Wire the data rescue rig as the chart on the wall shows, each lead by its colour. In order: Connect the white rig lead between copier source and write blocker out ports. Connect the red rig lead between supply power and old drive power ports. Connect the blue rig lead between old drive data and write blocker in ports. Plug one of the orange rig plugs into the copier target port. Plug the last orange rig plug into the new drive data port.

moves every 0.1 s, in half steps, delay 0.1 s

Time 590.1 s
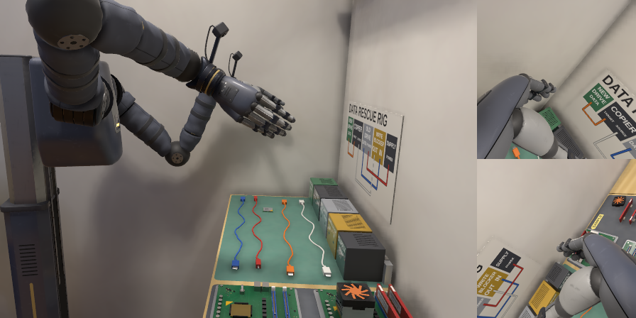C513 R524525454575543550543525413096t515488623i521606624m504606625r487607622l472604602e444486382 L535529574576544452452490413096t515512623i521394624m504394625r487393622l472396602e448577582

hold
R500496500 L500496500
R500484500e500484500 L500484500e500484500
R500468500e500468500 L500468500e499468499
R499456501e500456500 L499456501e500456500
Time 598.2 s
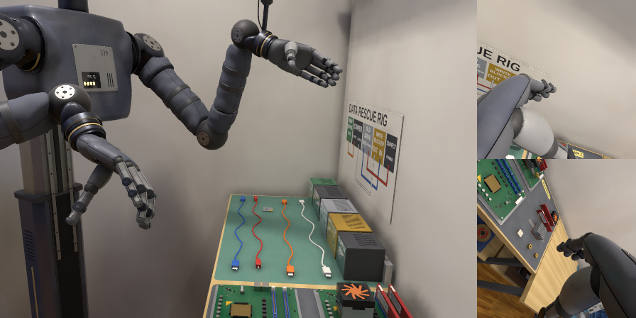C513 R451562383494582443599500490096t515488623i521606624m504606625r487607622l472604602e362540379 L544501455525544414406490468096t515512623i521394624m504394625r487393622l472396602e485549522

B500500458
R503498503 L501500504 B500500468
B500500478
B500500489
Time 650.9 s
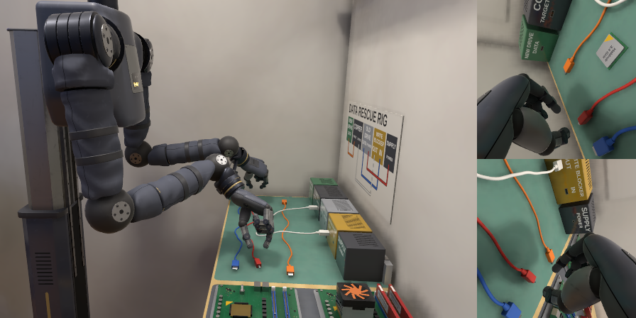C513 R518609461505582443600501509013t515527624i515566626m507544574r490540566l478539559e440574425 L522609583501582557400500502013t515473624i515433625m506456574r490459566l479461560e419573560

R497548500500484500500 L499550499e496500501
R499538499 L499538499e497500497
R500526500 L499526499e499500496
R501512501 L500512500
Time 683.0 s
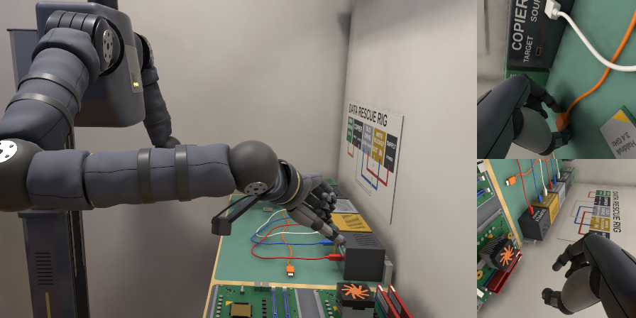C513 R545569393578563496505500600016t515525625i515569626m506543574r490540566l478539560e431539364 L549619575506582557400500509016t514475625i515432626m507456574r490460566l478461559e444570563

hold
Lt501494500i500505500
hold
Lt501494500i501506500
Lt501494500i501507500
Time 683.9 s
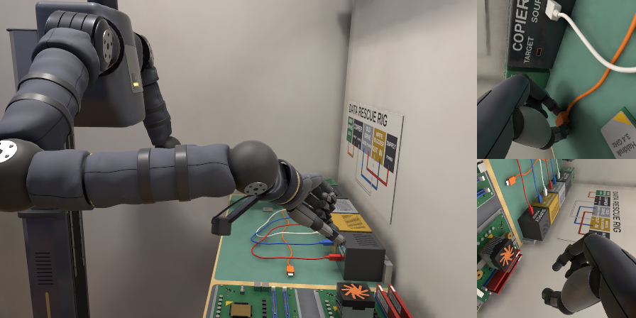C513 R545569393578563496505500600016t515525625i515569626m507543574r490540566l478539560e431539364 L549618575506582557400501509006t515468625i515438627m507456574r490460566l478461559e444570563

Lt504472488i506530486m500500497r500500497
Lt504469486i506532484m500500497l501500497
L497504500500500503500m500500497r500500497
L499498501500502508500m500500497r500500497l500500498
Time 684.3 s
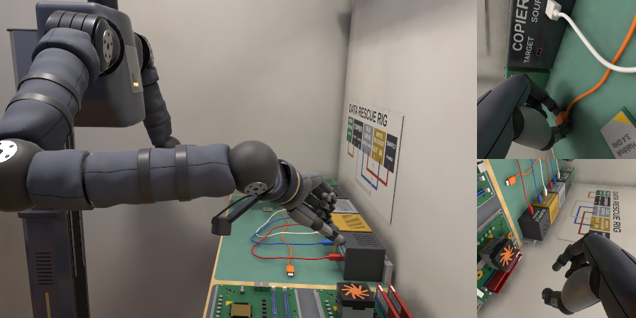C513 R545569394578563496505500600016t515525625i515569626m507543574r490540566l478539560e431539364 L549619575506582557400501509003t515466624i515440626m507456572r491460563l479460557e444570563

L501490501501506516500m500500497l500500498
L503486500500512523500t503473489i505529487m500500497r499500497l500499498
L506482497498516530500t502481493i504521492m500500497l500499498
L506482497496518532500t502485495i503517494m500500497r500499497l500499498
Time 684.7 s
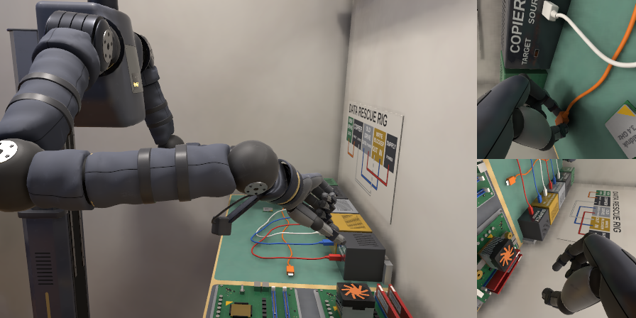C513 R545569394578563496505500600016t515525625i515569626m507543574r490540566l478539560e431539364 L549617575500582557401490514003t515466624i516440626m507456568r490460560l479460554e447569565

L507482493494518531500m500500497l500499498
L507482493493520530500i501518493m500500497r500499498l500499498
L509482492490524527500t503486496i501516494r500499499
L509482492487526524500t503484495i501518494m500499498
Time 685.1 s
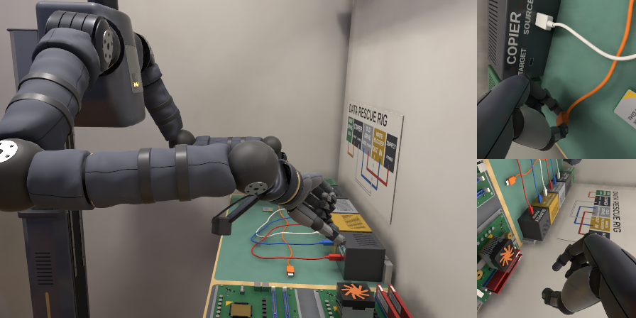C513 R545569394578563496505500600016t515525625i515569626m507543574r490540566l478539560e431539364 L550613574489583555409469528004t514467624i517439626m507456564r490459557l478459552e456564568

L509484489484526521500t503485495i502516494r499499499
L510484487483528517500i502515495r499499499
L510486487483530511500
L511488489482532504500
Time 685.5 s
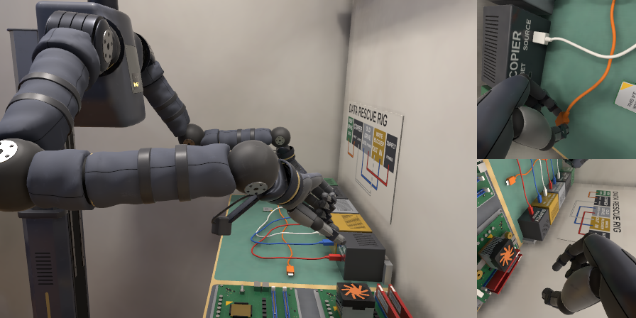C513 R545569394578563496505500600016t515525625i515569626m507543574r490540566l478539560e431539364 L552610571486586549423460550005t516467624i516440626m507455562r490458556l478458551e464559570

L510490487482532501500t502483495i503517494r500499500
L510490487482532496500t502480493i504520492
L510492487482532493500t501485495i502515494
L509496489485530490500t502482494i502519493
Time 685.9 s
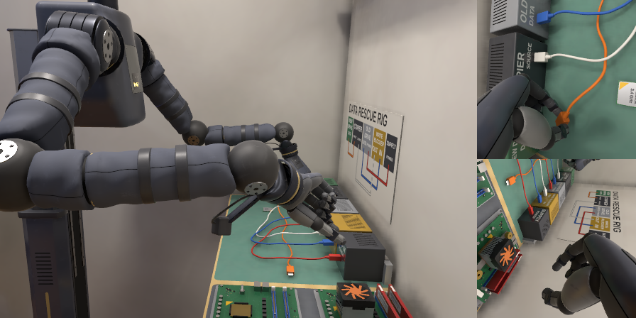C513 R545569394578563496505500600016t515525625i515569626m506543574r490540566l478539560e431539364 L555608568496592539438467572005t516467624i517440626m507455562r490457556l478458551e466557573

L507498490486530489500t502485495i501515494
L506500489486532486500i502515495
L507500490487532482500t502483495i502517494
L506502492489530480500t502485495i502515495
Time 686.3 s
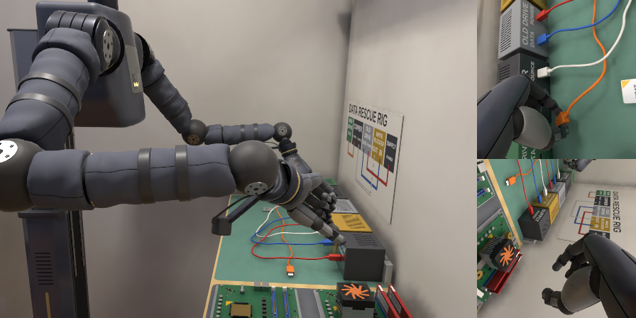C513 R545569394578563496505500600016t515525625i515569626m507543574r490540566l478539560e431539364 L557607565512595528455480587005t515467624i516440626m507455562r490457556l478458551e465556575

L504502493490530482500
L506502494492530480500
L506504494493528479500
L504506496495528477500
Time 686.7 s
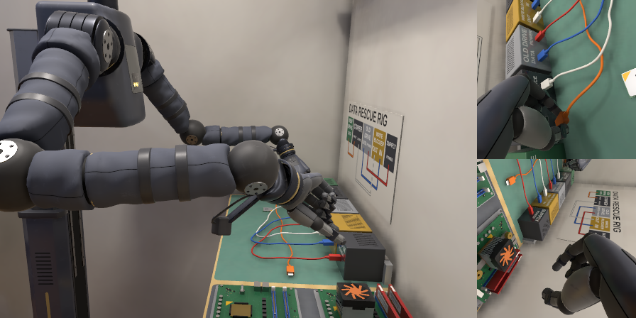C513 R545569394578563496505500600016t515525625i515569626m507543574r490540566l478539560e431539364 L559608563529594517472491596005t516467624i515439626m507455562r490457556l478458551e463557576

L504508496495528477500
L504508496496528476500
L504510496496528476500
L506512497499522482500
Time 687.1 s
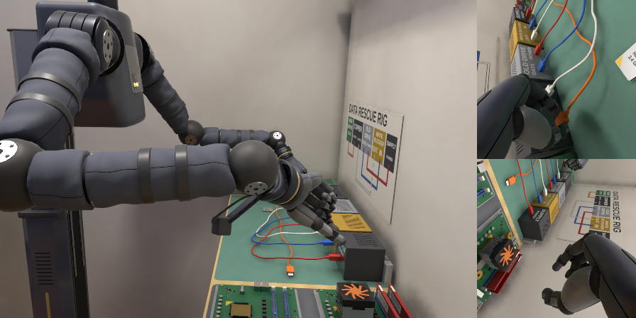C513 R545569394578563496505500600016t515525625i515569626m507543574r490540566l478539560e431539364 L561609561549587504494499600005t516467624i515439626m507455562r490457556l478458551e462558577

L507512499500512489500
hold
hold
L500500500500502500500
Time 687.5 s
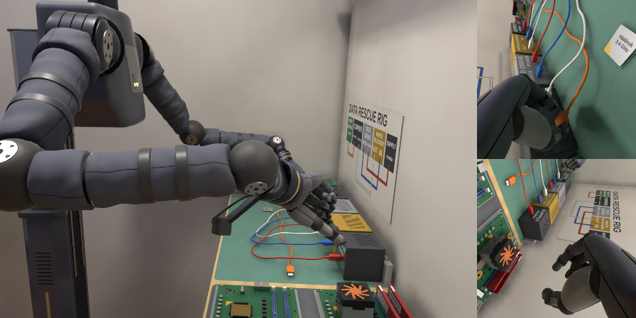C513 R545569394578563496505500600016t515525625i515569626m507543574r490540566l478539560e431539364 L562611561557582498505500600005t516467624i515439626m507455562r490457556l478458551e463557576

hold
L500500500500500500500
hold
L503500500499500499500
L508498500500500497500
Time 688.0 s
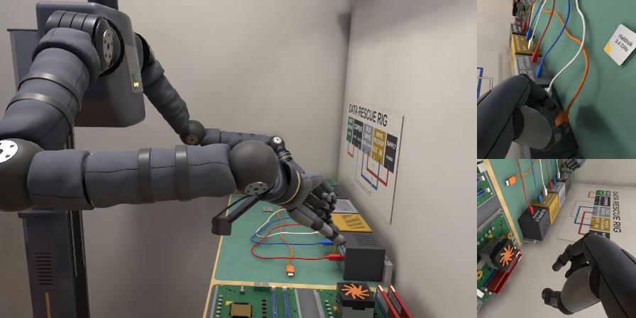C513 R545569394578563496505500600016t515525625i515569626m507543574r490540566l478539560e431539364 L562611561557582497505500600005t516467624i515439626m507455562r490457556l478458551e463557576

L511498500
L514500500
L516500499500502500500t501485495i503516494
L514500500500504500500
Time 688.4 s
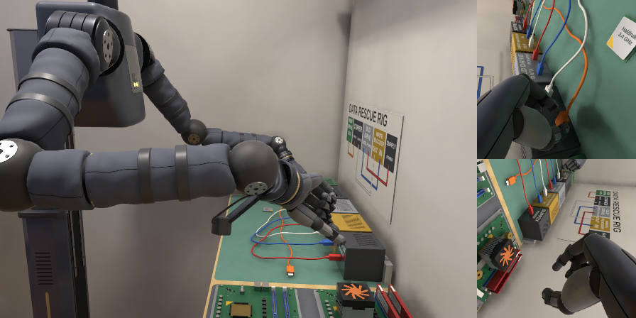C513 R545569394578563496505500600016t515525625i515569626m506543574r490540566l478539560e431539364 L564611561558581497505500600005t516467624i515439626m507455562r490457556l478458551e465556575

L514500500500508500500
L514498500500510500500t500484495i502517494
L511498500t500481493i503520492
Lt500478492i504523491
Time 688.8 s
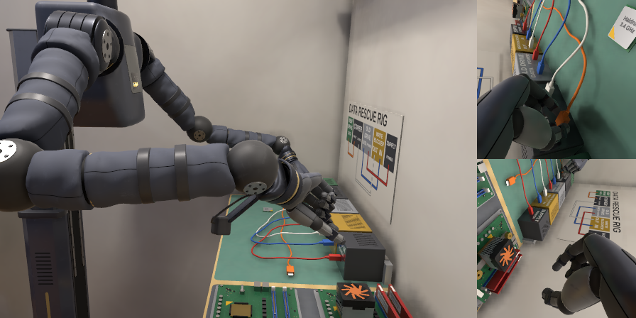C513 R545569394578563496505500600016t515525625i515569626m507543574r490540566l478539560e431539364 L567611561558581494510500599005t517467624i516440626m507455562r490457556l478458551e470553574

L508500500t500475490i505526489
Lt500472489i503529487
Lt500469487i501531485
Li505531485
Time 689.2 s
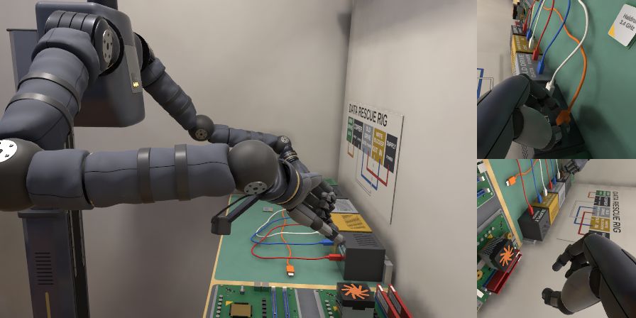C513 R545569394578563496505500600016t515525625i515569626m507543574r490540566l478539560e431539364 L567611561558582494511500599004t517466624i518440626m507455562r490457556l478458551e471552574

hold
L508500500t501470487
L516502502500504497500
L523500500500510497500
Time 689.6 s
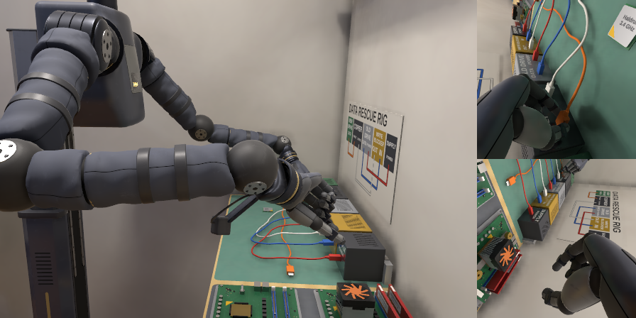C513 R545569394578563496505500600016t515525625i515569626m507543574r490540566l478539560e431539364 L567611561557582494511500599004t517466624i516440626m507455562r490457556l478458551e471552574

L527498499501510499500
L524500499500508500500
Lt501470487
hold
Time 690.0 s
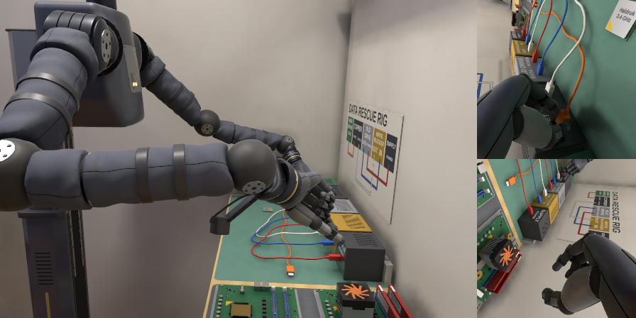C513 R545569394578563496505500600016t515525625i515569626m507543574r490540566l478539560e431539364 L569611561557582490518500598003t519465624i516439626m507455562r490457556l478458551e478547573

L513502499500494497500
L507500499500490497500
L507500499
L507500499
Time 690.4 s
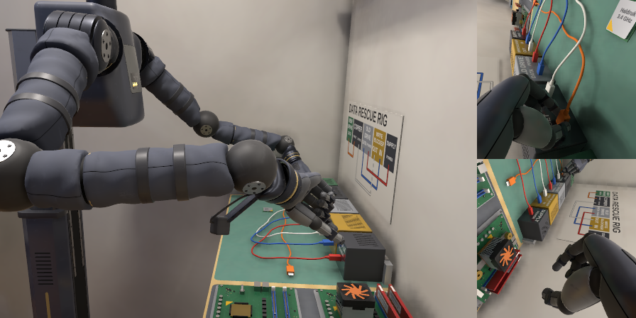C513 R545569394578563496505500600016t515525625i515569626m507543574r490540566l478539560e431539364 L569611561557581491515500599003t519466624i516440626m507455562r490457556l478458551e475549573

R503500500
hold
L510500499
L514502500500504500500
R503502500 L520502500500510500500
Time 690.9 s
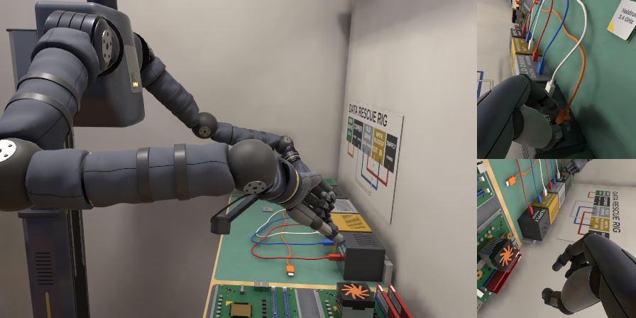C513 R545569394578563496505500600016t515525625i515569626m507543574r490540566l478539560e431539364 L569611561558581492515500599004t518466624i516440626m507455562r490457556l478458551e475550573

L524502502499510499500
L525502500
L524502499
hold
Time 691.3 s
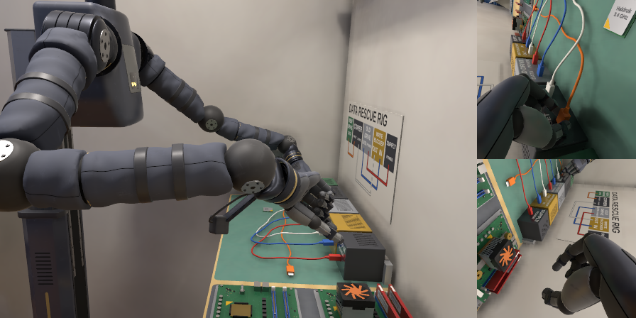C513 R545569394578563496505500600016t515525625i515569626m506543574r490540566l478539560e431539364 L569611561556582488521500598002t521464624i516439626m507455562r490457556l478458551e481543572

L513504499500494497500
L503502497500490497500
L503502497500492497500
hold
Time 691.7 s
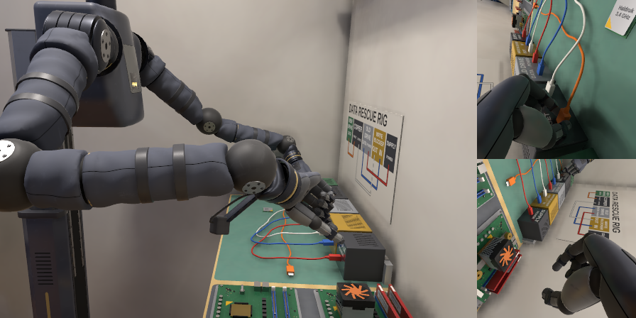C513 R545569394578563496505500600016t515525625i515569626m507543574r490540566l478539560e431539364 L569611561557582490518500598003t520465624i516439626m507455562r490457556l478458551e477547573

L506502497
hold
L506502497500496500500
L500502497500486500500
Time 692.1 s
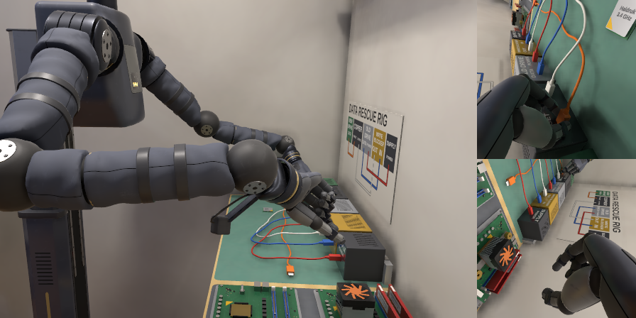C513 R545569394578563496505500600016t515525625i515569626m506543574r490540566l478539560e431539364 L569611561558581491517500599003t520465624i515439626m507455562r490457556l478458551e476548573

L496500496500478500500
L497500497499484499500
Lt502470486
L499500499t502477491i505525490
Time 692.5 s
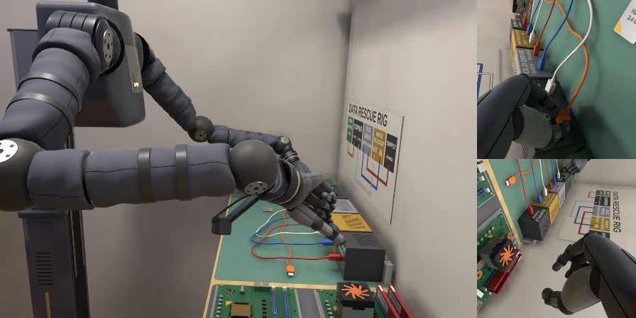C513 R545569394578563496505500600016t515525625i515569626m507543574r490540566l478539560e431539364 L569611561558581497506500600003t518466624i515439626m507455562r490457556l478458551e470553574

Lt502482493i504520492l500500499
Lt501485495i503516495
Lt500494499i501506499l501500500
Lt499500500i499499500l500500501
Lt500501500i499498500
Lt500502499i499497499
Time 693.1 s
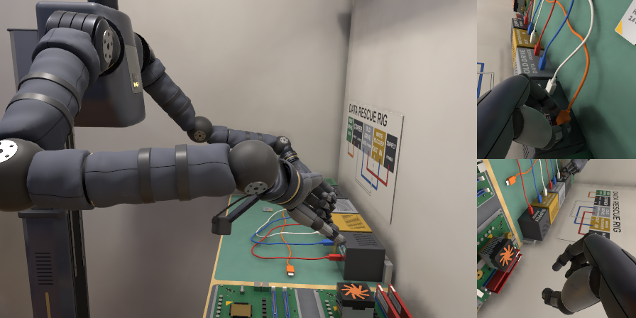C513 R545569394578563496505500600016t515525625i515569626m507543574r490540566l478539560e431539364 L569611560559581497506500600006t518467625i516439626m507455562r490457556l478458551e470553574

Lt500503499i499496499
Lt499508499i500493499m500501505r500502503l501501503
Lt498506500i500495500m500501504r500501503
Li500498500m500501507r500502506l501502505
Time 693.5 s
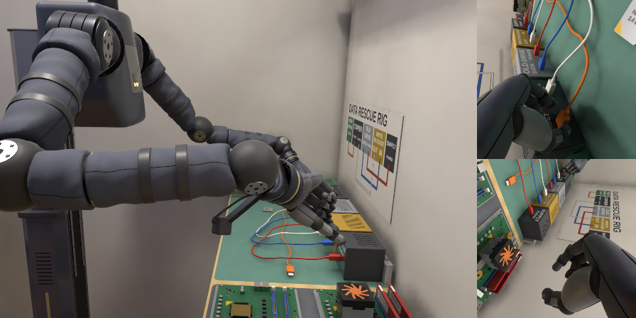C513 R545569394578563496505500600016t515525625i515569626m507543574r490540566l478539560e431539364 L569611560558581497506500600012t517472624i515433625m507455563r490457557l478459552e470553574

Lm499500506r500501503l500500503
L499496499t499500500m499499504l500500503
L492482489m500500502r500500502
L482468473500498503500m500500502
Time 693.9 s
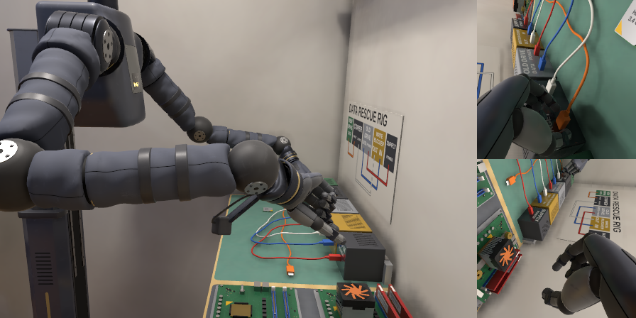C513 R545569394578563496505500600016t515525625i515569626m507543574r490540566l478539560e431539364 L568611560559581497506500600017t516476624i515431625m506456571r490459562l478460557e470554574

L476466456500492514500m500500502r500500502l501500501
L475470440498486524500m500500502r500500502
L479474431497482528500m500500502r500500502
L479480428497480531500l500501501
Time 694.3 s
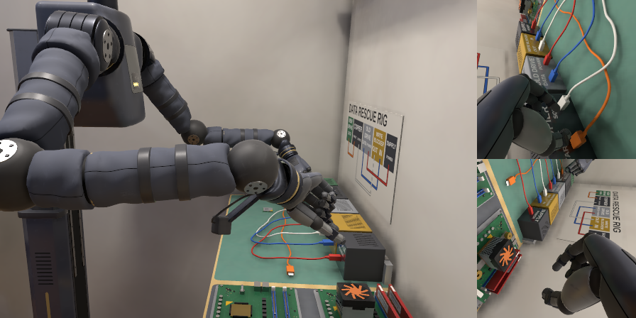C513 R545569394578563496505500600016t515525625i515569626m507543574r490540566l478539560e431539364 L564605554553585499502500600017t515475624i515431625m506456572r490459564l478460558e465557574

L481484429497478528500
L481486429497474525500
L481488429497472525500
L481490429496472524500
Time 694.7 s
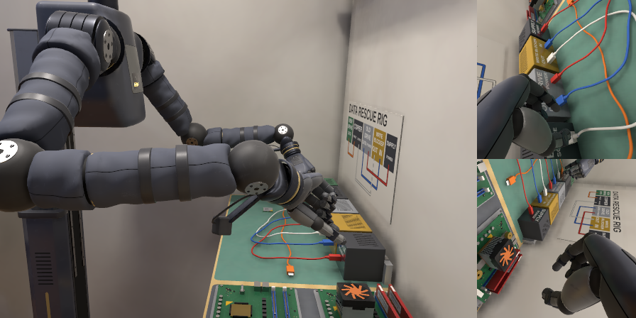C513 R546569394578563496505500600016t515525625i515569626m507543574r490540566l478539560e431539364 L559601538534594504486501599017t515475624i515431625m506456574r490459565l478461559e465559568

L482492428493472521500e503506475
L482494431494470520500e503500492
L482494433493468518500e504496499
L481496435491468517500e504498496
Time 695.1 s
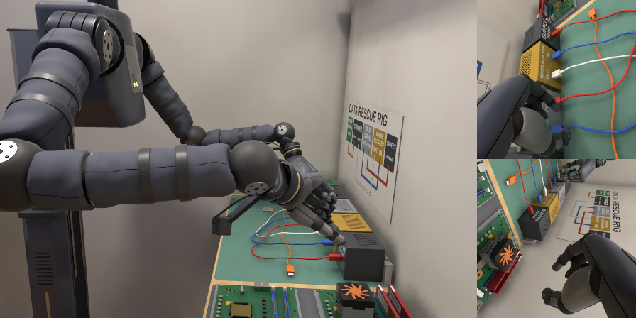C513 R545569394578563496505500600016t515525625i515569626m507543574r490540566l478539560e431539364 L555599523516599506465500594017t515475624i515431625m506456574r490459565l478461559e466560563

L481498435493468516500e503502489
L483498435491468514500e503502489
L483498438490468513500e504498496
L483500440489468511500e504498499
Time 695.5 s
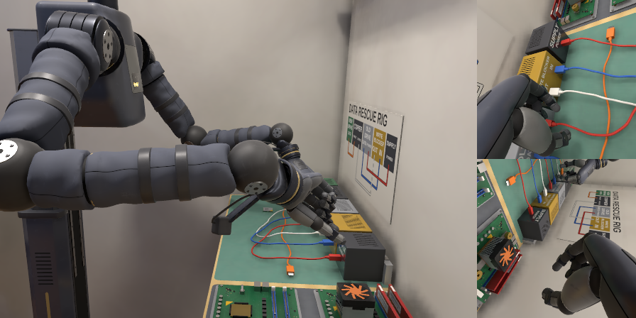C513 R545569394578563496505500600016t515525625i515569626m507543574r490540566l478539560e431539364 L550599506501600502442499581017t515475624i515431625m506456574r490459565l478461559e467560561

L483502443489466511500e504498496
L483502443487466510500e501500493
L483502443486468508500e494508480
L482504445484468510500e485516467
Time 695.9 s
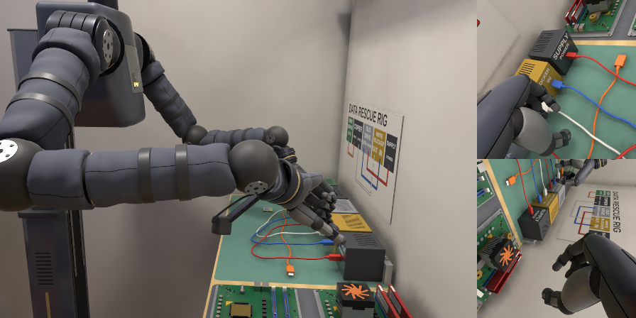C513 R545569394578563496505500600016t515525625i515569626m507543574r490540566l478539560e431539364 L546599493494600493423500564017t515475624i515431625m506456574r490459565l478461559e468560560

L483504446484468510500e483516469
L486504449484468507500e486512474
L485506450483468506500e480516472
L483508452483468506500
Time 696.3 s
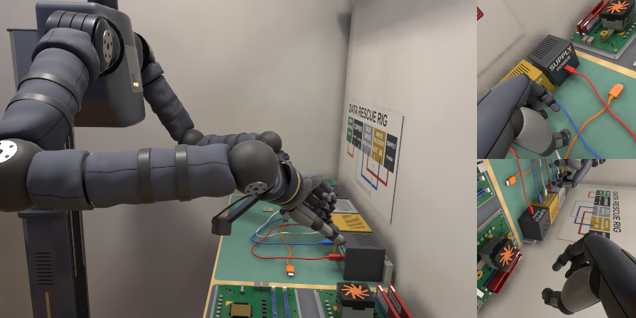C513 R545569394578563496505500600016t515525625i515569626m507543574r490540566l478539560e431539364 L543600481491598480410500544017t515475624i515431625m506456574r490459565l478461559e465563554

L485510453483468506500
L485510453482468504500e471516464
L485514456482470504500e475512474
L486518460482472504500e472512472
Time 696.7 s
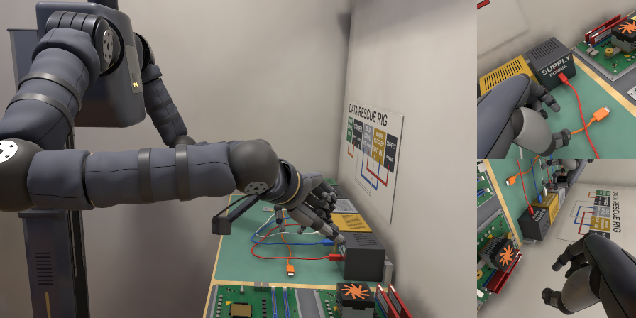C513 R545569394578563496505500600016t515525625i515569626m507543574r490540566l478539560e431539364 L539601470493594465402501521017t515475624i515431625m506456574r490459565l478461559e459567545

L490520473484478504500e475510477
L493516484489484503500e485506490
L497510494494492500500
hold
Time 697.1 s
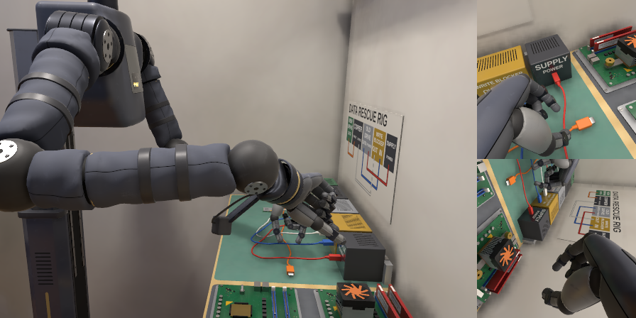C513 R545569394578563496505500600016t515525625i515569626m507543574r490540566l478539560e431539364 L537605463497589455400500506017t515475624i515431625m506456574r490459565l478461559e454568541

hold
hold
L502508482e513494496
L502518465e524488490
